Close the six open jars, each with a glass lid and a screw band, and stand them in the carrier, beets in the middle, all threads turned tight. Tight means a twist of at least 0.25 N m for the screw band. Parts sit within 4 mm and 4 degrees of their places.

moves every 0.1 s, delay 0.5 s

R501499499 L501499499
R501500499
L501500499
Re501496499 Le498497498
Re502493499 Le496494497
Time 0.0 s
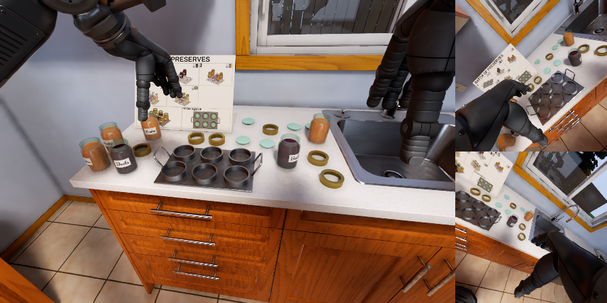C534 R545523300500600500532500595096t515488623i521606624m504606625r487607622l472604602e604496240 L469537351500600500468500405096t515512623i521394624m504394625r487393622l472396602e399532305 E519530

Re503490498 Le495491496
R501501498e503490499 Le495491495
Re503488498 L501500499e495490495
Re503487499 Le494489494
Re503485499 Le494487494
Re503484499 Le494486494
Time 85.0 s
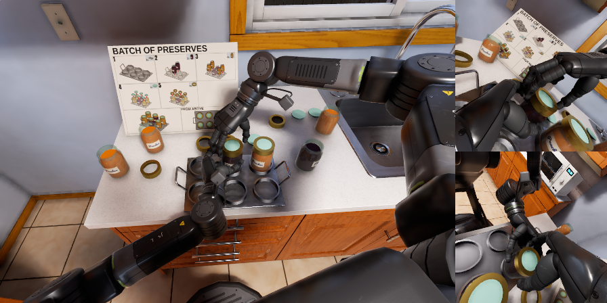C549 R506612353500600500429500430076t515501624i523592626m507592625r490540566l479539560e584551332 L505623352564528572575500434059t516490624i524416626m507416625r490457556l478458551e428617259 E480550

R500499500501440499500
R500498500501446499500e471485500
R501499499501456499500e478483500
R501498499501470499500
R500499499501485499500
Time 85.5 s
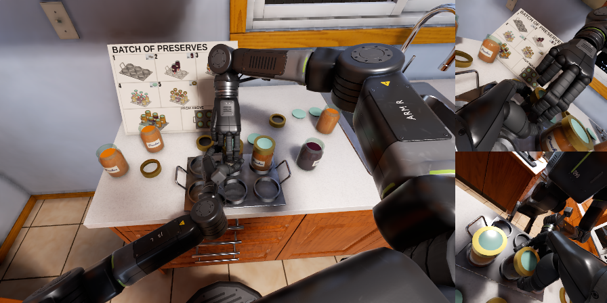C549 R506612353499600499523499403076t515501624i523592626m507592626r490540566l479539560e560549337 L506622352564528572575500434059t516490624i524416626m507416625r490457556l478458551e429617259 E480550

hold
hold
hold
R500499499500501501500t500506500i500495500m500495500
R501499500500502501500t500511500i500490500m500489500
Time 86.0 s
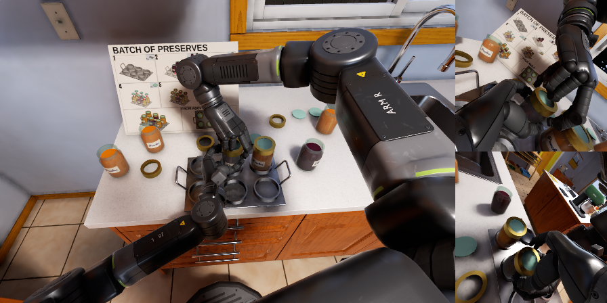C549 R507612353501600500577499436076t515502624i523592626m507592625r490540566l479539560e551544337 L506622352564528572575500434059t516490624i524416626m507416625r490457556l478458551e429617259 E480550

Rt500512500i500489500m500488500
R500499499t500511500i500489500m500488500
Rt500504500i500499500m500498499r500500499
R499499499500503500500t501518498i499494499m499492498r500500497l500500498
R499499499500514500500t502531494i499488498m499486496
R499499499500527500500t502533493i499485498m499483496r500500497l500500497e507503500
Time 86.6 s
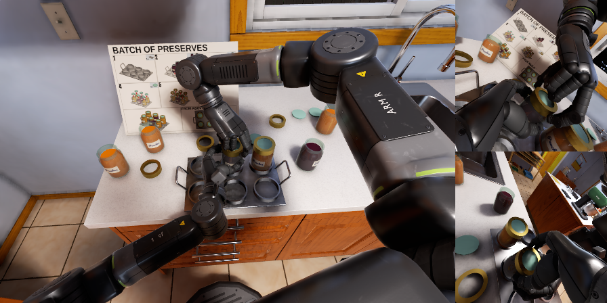C549 R507612354500600500576500435059t515510624i523584626m507584626r490540566l479539560e551544337 L506622352564528572575500434059t516490624i524416626m507416625r490457556l478458551e429617259 E480550

R500499498500542500500t502535491i499481497m500480495r500500497
R500499498500553500500r500500497l501501498e526506499
R500499498500559500500r500500497l501501498
R499499499500561501500r500500497l501501498e542502495
R499499499500562501500
R499499499500561500500r500501497l500500498e553497487
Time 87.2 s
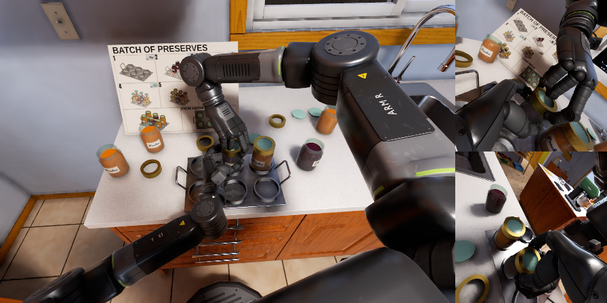C549 R507612354500600500558500419055t516513624i524582625m506583625r490540563l479540557e554546337 L506622352564528572575500434059t516490624i524416626m507416625r490457556l478458551e429617259 E480550

R499499498500561500500 Lt502465492i498520497
R499499499500560500500l500500498e550491481
R499499499500558501500
R499499499500556501500r500501499l500501498
R498499500500549501500e525481484
